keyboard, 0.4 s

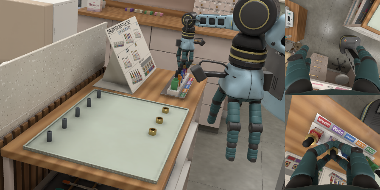R 252 502 1676, 0 100 0, 25 0 -97, 0, tips 18 -3 130, 19 9 130, -19 4 128, -19 -7 130. L 192 296 583, 0 100 0, -6 0 100, 112, tips 19 66 131, 19 -66 131, -19 -66 131, -19 66 131. Base. Camera 1459, 4 38 93, 99 -10 0

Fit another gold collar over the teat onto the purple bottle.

R> e48 thumb 1 -10 2 middle 0 9 5 ring 0 -4 2
